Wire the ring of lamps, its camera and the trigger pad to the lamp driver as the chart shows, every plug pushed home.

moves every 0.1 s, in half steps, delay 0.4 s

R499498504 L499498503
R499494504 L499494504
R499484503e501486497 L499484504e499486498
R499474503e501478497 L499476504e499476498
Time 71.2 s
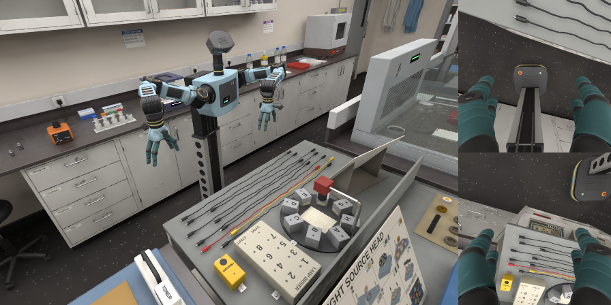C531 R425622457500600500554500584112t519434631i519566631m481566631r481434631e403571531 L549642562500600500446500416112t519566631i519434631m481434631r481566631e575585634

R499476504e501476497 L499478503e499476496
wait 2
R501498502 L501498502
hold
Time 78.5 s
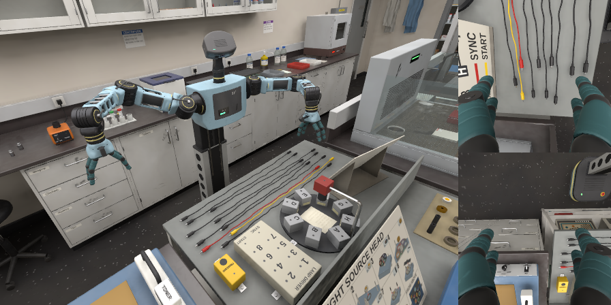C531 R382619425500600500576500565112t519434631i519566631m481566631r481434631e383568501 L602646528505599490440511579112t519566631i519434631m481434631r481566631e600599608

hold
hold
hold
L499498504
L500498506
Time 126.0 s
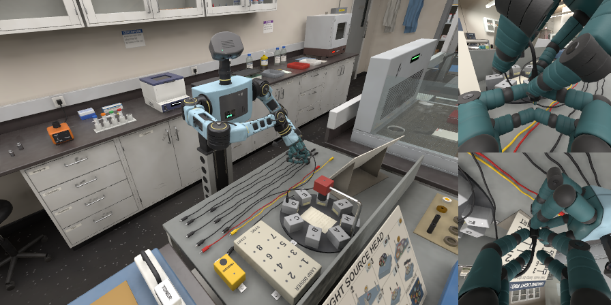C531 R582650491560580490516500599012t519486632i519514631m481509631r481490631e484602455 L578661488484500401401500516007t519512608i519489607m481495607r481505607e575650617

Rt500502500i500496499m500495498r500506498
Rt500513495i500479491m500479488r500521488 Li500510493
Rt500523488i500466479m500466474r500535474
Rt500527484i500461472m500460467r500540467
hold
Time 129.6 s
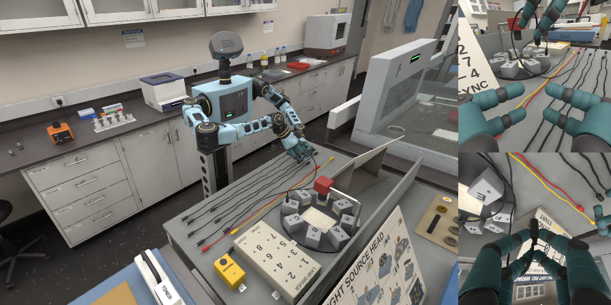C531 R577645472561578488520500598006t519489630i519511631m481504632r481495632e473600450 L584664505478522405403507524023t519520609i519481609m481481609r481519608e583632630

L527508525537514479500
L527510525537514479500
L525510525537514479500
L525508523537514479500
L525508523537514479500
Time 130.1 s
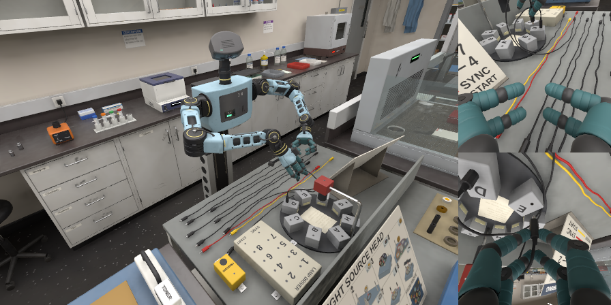C531 R571653451561578485524499597006t519489630i519511631m481504632r481495632e461604447 L591666511473554420409513539023t519520609i519481609m481481609r481519608e596611627

L524508521537514479500
L524508521537514479500
L522506520537514479500
L522508520537514479500
L522508520537516479500
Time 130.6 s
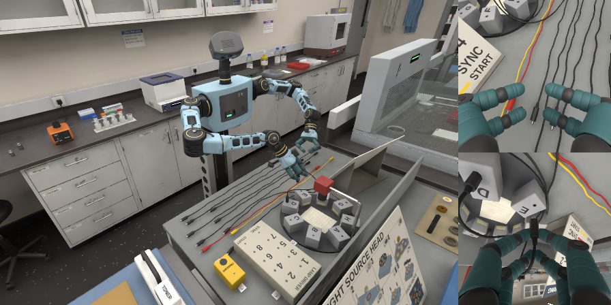C531 R571653451561578485524500597006t519489630i519511631m481504632r481495632e461604447 L597669517476576440416514552023t519520609i519481609m481481609r481519608e598612624

L522512520537516479500
L521514518537516479500
L521520518537514479500
L521524518537514479500
L518524515532514481500
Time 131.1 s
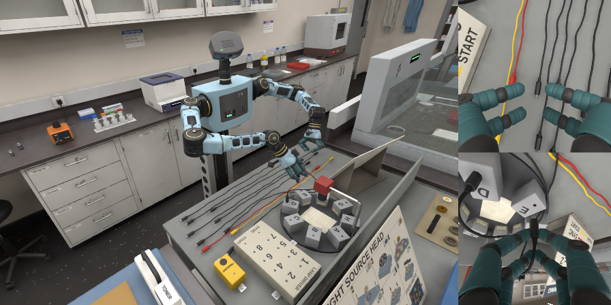C531 R571653451561578485524500597006t519489630i519511631m481504632r481495632e461604447 L603671522484593467424510564023t519520609i519481609m481481609r481519608e600617616

L508516510521510489500
hold
hold
hold
hold
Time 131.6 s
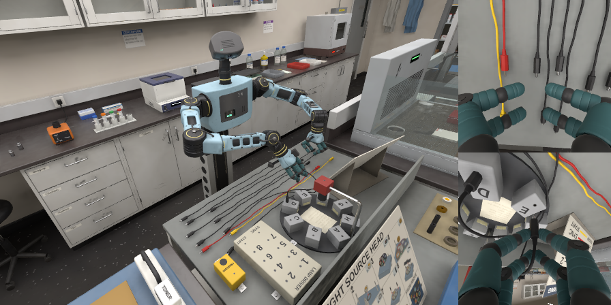C531 R571653451561578485524500597006t519489630i519511631m481504632r481495632e461604447 L609676527497600496432501574023t519520609i519481609m481481609r481519608e602621606

hold
R502518499501500497500
R504534499505500496500
R506542498504500494500
R508538497505500496500
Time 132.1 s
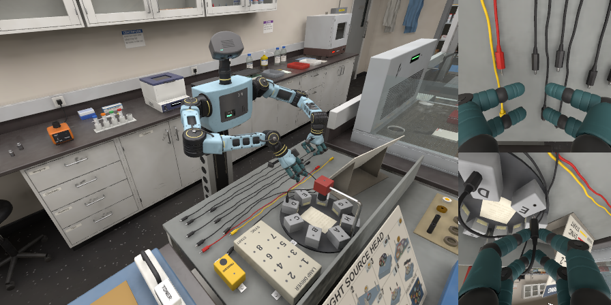C531 R571653451561578485524500597006t519489630i519511631m481504632r481495632e461604447 L609677528499600500434499575023t519520609i519481609m481481609r481519608e602622604

R508530497503500497500e510508503
R508522499e516502503
R508512499e510506503
R506508498e510506503
R506506498
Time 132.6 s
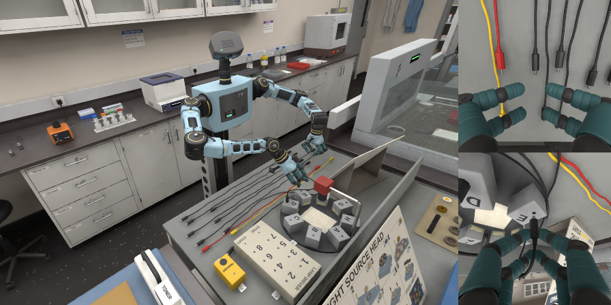C531 R573661450563577488524496597006t519489630i519511631m481504632r481495632e462608448 L609677528499600500434499575023t519520609i519481609m481481609r481519608e602622604

R506504498
R508504499
R506504500
R502506499
R498508501
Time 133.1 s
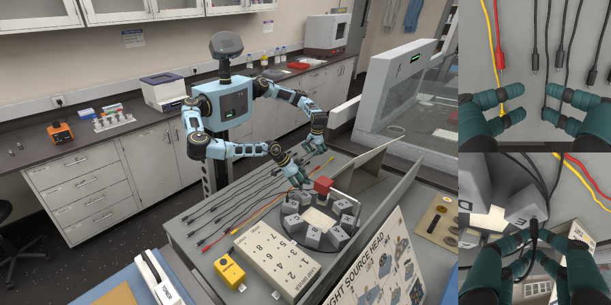C531 R575664450563576488524496597006t519489630i519511631m481504632r481495632e465609448 L609677528499600500434499575023t519520609i519481609m481481609r481519608e602622604

R496508501
R496510501
R496510501
R496510501
hold
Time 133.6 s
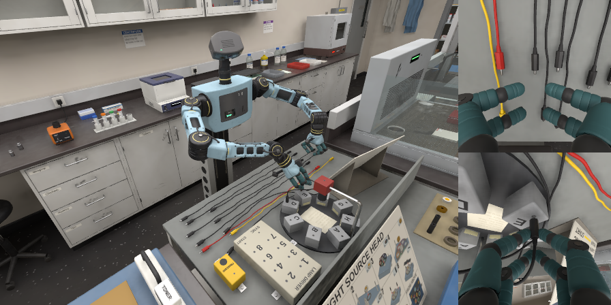C531 R576665450564576488524496597006t519489630i519511631m481504632r481495632e466609449 L609677528499600500434499575023t519520609i519481609m481481609r481519608e602622604

hold
R496512501
R496518501
R498522501
R497524499
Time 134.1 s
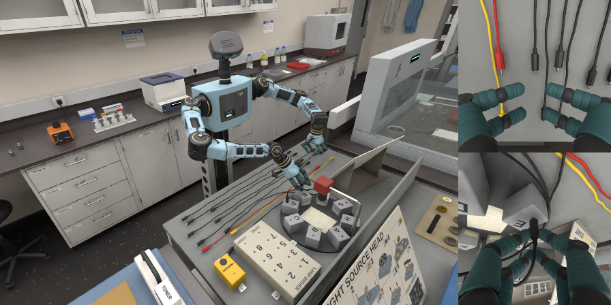C531 R575665450564576487524496597006t518489630i519511631m481504632r481495632e465609449 L609677528499600500434499575023t519520609i519481609m481481609r481519608e602622604

hold
hold
R496510501
R496506501
R498500501
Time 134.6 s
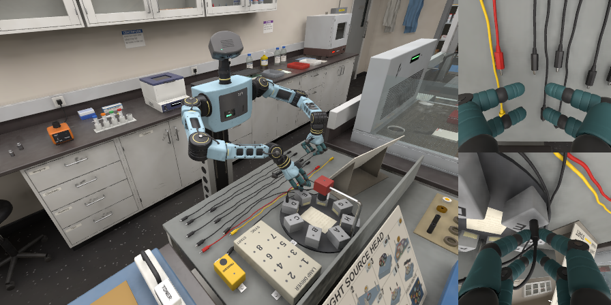C531 R576667450564576487524496597006t518489629i519511631m481504632r481495632e466610449 L609677528499600500434499575023t519520609i519481609m481481609r481519608e602622604

R498496501
R496496501 L498498501
hold
R496500501
R496502501
R496504501
